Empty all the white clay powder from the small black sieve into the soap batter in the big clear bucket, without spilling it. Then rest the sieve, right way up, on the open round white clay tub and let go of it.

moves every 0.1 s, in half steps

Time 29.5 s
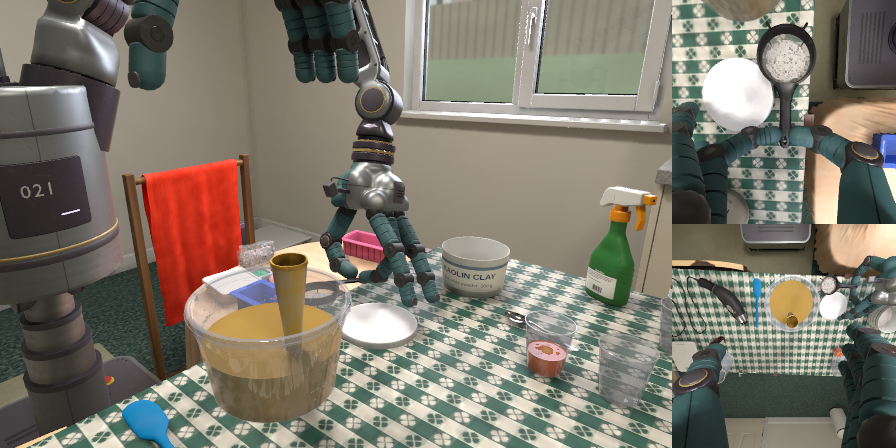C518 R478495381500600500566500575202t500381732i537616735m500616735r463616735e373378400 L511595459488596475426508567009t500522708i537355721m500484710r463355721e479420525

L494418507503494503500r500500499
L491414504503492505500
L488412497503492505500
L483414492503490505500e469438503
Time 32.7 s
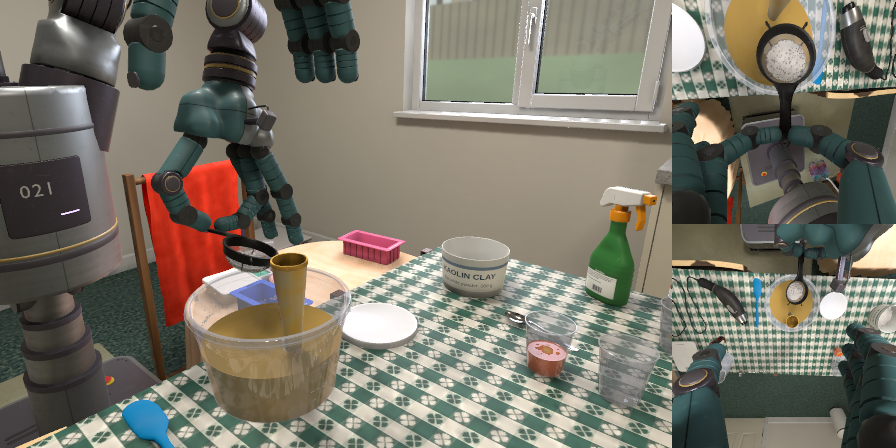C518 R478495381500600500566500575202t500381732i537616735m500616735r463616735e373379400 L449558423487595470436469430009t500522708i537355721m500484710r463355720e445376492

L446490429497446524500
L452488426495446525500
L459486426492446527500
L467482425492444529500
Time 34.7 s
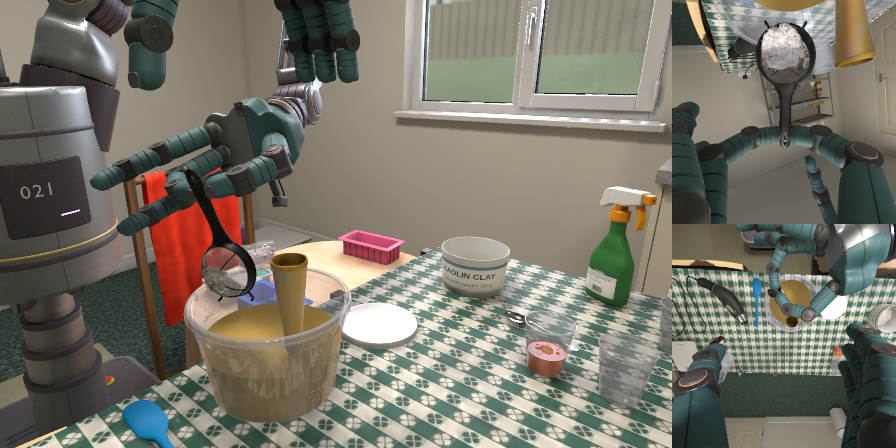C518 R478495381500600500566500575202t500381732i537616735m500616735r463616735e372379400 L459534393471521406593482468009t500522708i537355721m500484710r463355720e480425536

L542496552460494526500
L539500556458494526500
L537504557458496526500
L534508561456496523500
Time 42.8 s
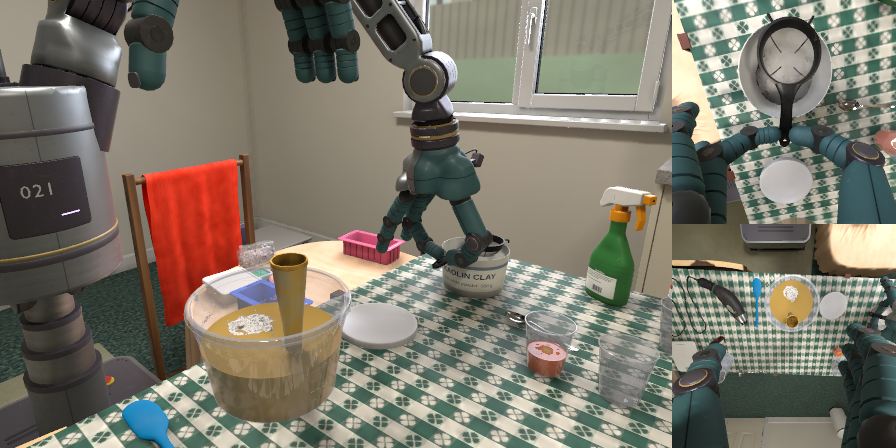C518 R478495381500600500566500575202t500381732i537616735m500616735r463616735e372379400 L553587460515599507559497419012t500523708i537355721m500483710r463355721e468420477

Lt500506500i500497498m500493500r500497498
Lt500508500i500489493m500489500r500489492
Lt500505500i500486490m500492500r500486489
Li500487490r500487489
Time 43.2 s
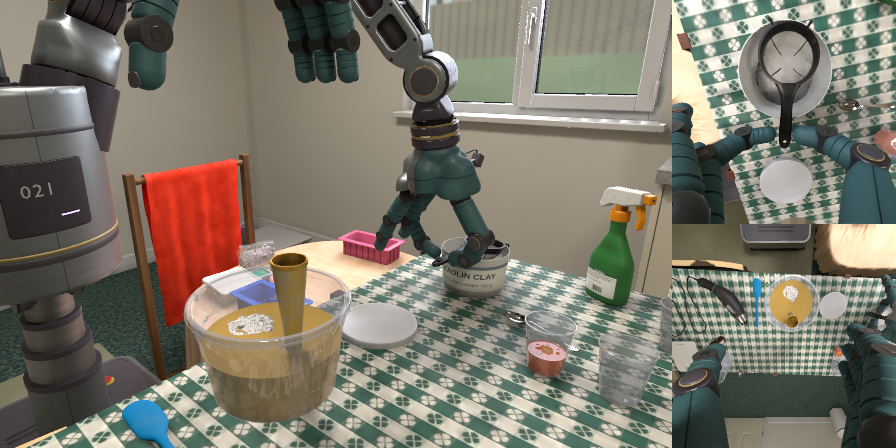C518 R478495381500600500566500575202t500381732i537616735m500616735r463616735e372378400 L553587460514599507559497419028t500530708i537345715m500473710r463346715e468420477

Li500492493r500491493
Li500494495r500494495
hold
L498494500
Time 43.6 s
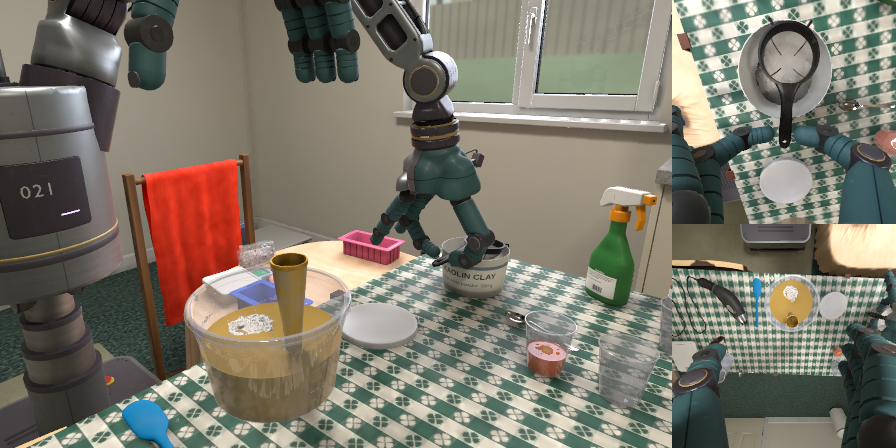C518 R478495381500600500566500575202t500381732i537616735m500616735r463616735e372378400 L553587460515599507559497419030t500530708i537336707m500472710r463337707e468420477

L498486500
L496472499
L496460499t500503500m500497500
L496444499t500508500m500491500e490460516
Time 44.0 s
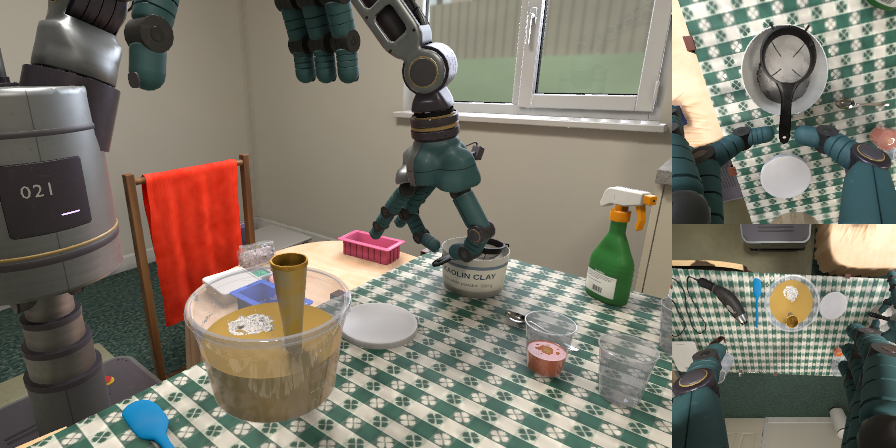C518 R478495381500600500566500575202t500381732i537616735m500616735r463616735e372378400 L553582460515599507559497419030t500531708i537336707m500472710r463336707e467416477

L496432499t500512507m500486511e488454518
L496422499t500516519m500484521e483448515
L492418498t500516522m500482522e477448509
L491418496t500516516m500484513e476450509
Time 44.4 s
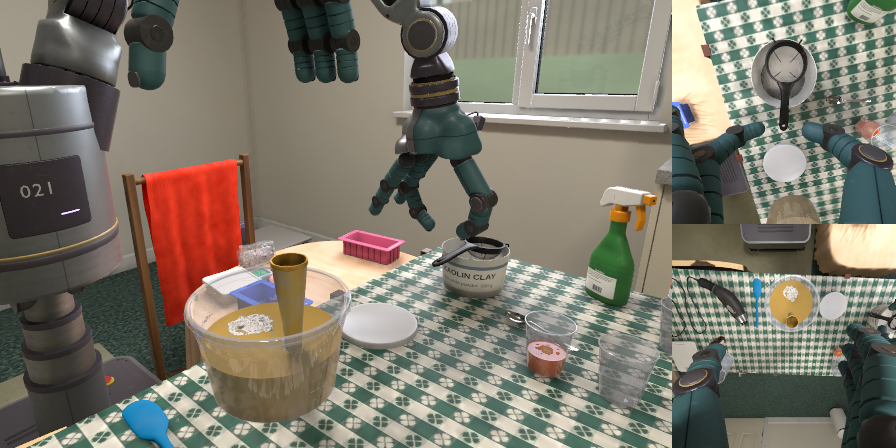C518 R478495381500600500566500575202t500381732i537616735m500616735r463616735e373378400 L552567459515599506559496419067t500547724i537336707m500452729r463336707e463405481

L489426496t500516508m500483505e476456507
L489440496t500517502m500483501
L489454496t500516499m500484500
L490470498t500512499m500490500
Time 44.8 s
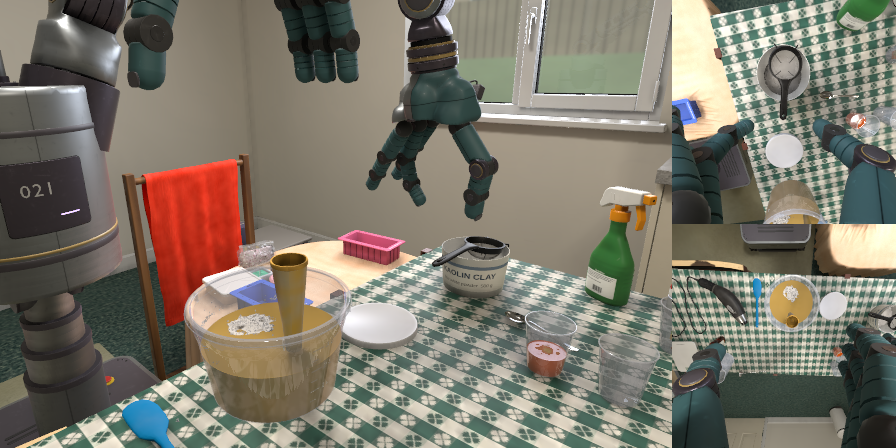C518 R478495381500600500566500575202t500381732i537616735m500616735r463616735e373378400 L550554459515599506559496419107t500568732i537336707m500432734r463336707e458396482

L494480499
hold
L496498499
hold
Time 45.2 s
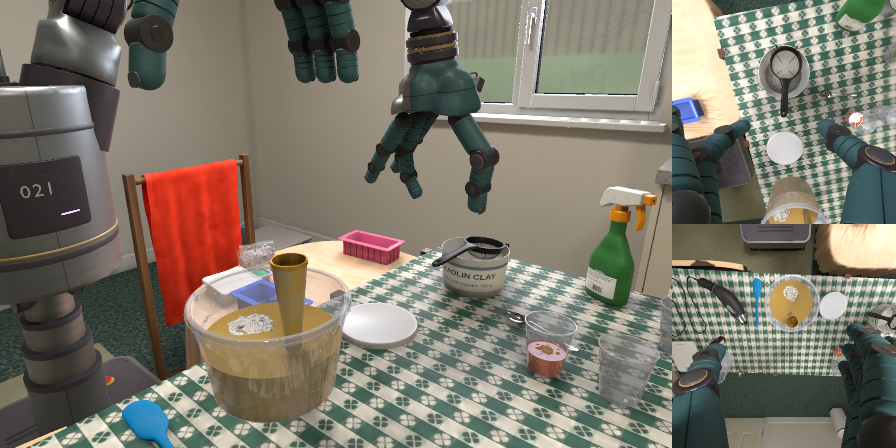C518 R478495381500600500566500575202t500381732i537616735m500616735r463616735e373378400 L550552458515599507559497419119t500575732i537336707m500428734r463336707e457395482

hold
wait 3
L498498500
hold
hold
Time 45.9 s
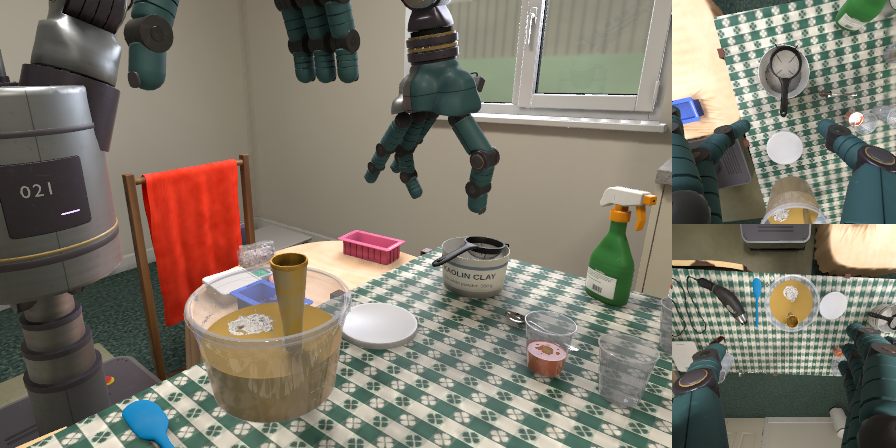C518 R478495381500600500566500575202t500381732i537616735m500616735r463616735e372378400 L550552458515599507559497419119t500575732i537336707m500428734r463336707e457395482

hold
hold
hold
hold
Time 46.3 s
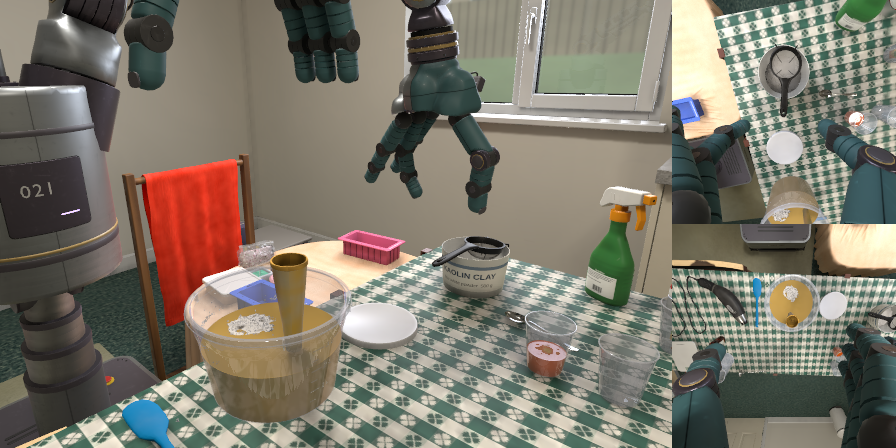C518 R478495381500600500566500575202t500381732i537616735m500616735r463616735e372378400 L550552458514599507559497419119t500575732i537336707m500428734r463336707e457395482

hold
hold
hold
hold
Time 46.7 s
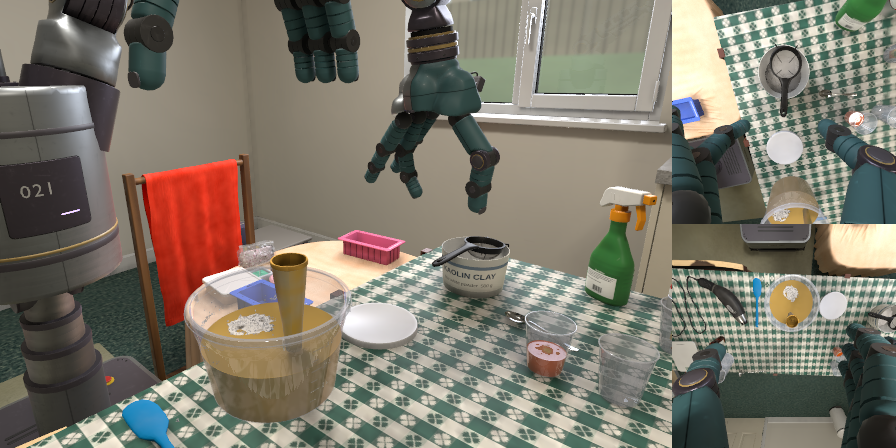C518 R478495381500600500566500575202t500381732i537616735m500616735r463616735e372378400 L550552458515599507559497419119t500575732i537336707m500428734r463336707e457395482

done
